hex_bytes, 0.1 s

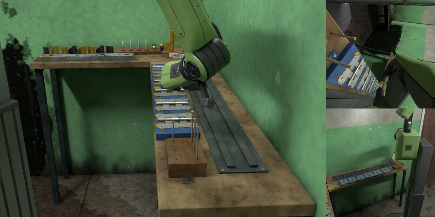R 59 275 830, 37 49 79, -93 11 36, 8, tips 17 31 107, 18 65 108, 6 43 74, -10 40 66. Base. Camera 406, 0 37 93, 100 0 0

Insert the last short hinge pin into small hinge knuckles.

800800800800800800EA380080080080080080080080080080080080072680476D
